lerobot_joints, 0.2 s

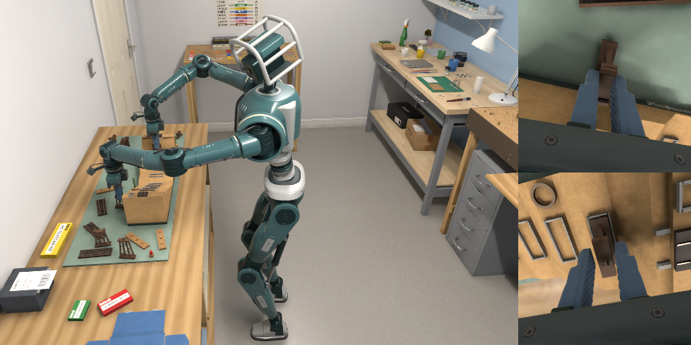R joints 109 17 -122 76 -64 71 42, 535 -98 136, -1 -1 -100, 13 -99 1, 21. L joints 82 23 -88 51 -95 85 37, 614 210 72, 0 0 -100, 16 -99 0, 13. Torso joints 454. Base. Camera -8 1533 1047, 4 -84 -54, -100 -5 0
{"right_j1.pos": 109.1, "right_j2.pos": 16.6, "right_j3.pos": -122.4, "right_j4.pos": 76.0, "right_j5.pos": -64.3, "right_j6.pos": 71.1, "right_j7.pos": 42.1, "right_grip.pos": 20, "left_j1.pos": 82.1, "left_j2.pos": 23.0, "left_j3.pos": -87.9, "left_j4.pos": 50.7, "left_j5.pos": -95.0, "left_j6.pos": 84.7, "left_j7.pos": 37.1, "left_grip.pos": 12, "t1.pos": 454.1, "forward.pos": 0.0, "left.pos": 0.0, "turn_left.pos": 0.0}

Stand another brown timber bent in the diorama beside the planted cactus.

{"right_j1.pos": 109.2, "right_j2.pos": 16.7, "right_j3.pos": -122.4, "right_j4.pos": 76.2, "right_j5.pos": -64.3, "right_j6.pos": 70.9, "right_j7.pos": 42.2, "right_grip.pos": 22, "left_j1.pos": 84.2, "left_j2.pos": 23.6, "left_j3.pos": -87.4, "left_j4.pos": 52.0, "left_j5.pos": -94.3, "left_j6.pos": 86.9, "left_j7.pos": 37.7, "left_grip.pos": 8, "t1.pos": 454.2, "forward.pos": -0.1, "left.pos": -0.2, "turn_left.pos": 0.0}
